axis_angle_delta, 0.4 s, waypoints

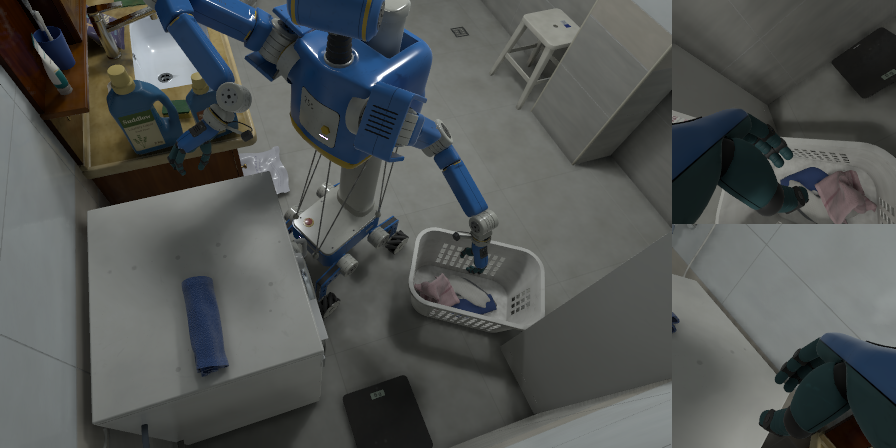R 504 -81 1029, 31 -6 -95, 93 -19 31, 35, tips 15 22 125, 21 71 125, 4 72 126. L -113 555 548, -8 -31 -95, -22 -92 32, 36, tips 15 -21 124, 21 -72 125, 4 -72 125. Base. Camera 738 655 1909, -38 -34 -86, -72 70 4

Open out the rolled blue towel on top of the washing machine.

right position: 0.0 0.0 0.0; thumb: 0.0 0.0 0.0; index: 0.0 0.0 0.0; middle: 0.0 0.0 -0.1
left position: 12.2 1.5 8.6; rotation: 0.28 -0.14 -0.95 12.2; gripper: 3.6; thumb: 0.0 0.0 0.0; index: 0.0 0.0 0.0; middle: 0.0 0.0 0.0
base: 0.0 0.0 0.0
